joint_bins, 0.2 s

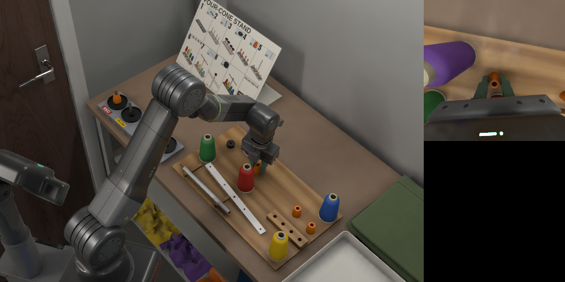R joints 29 51 75 0 54 -10, 527 -329 30, 0 0 -100, -33 -95 0, 27. Torso joints 418. Base. Camera -595 -490 1469, 63 18 -76, 28 -96 1

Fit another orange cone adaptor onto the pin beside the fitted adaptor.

128 128 127 128 128 128 53 128 128 128 128
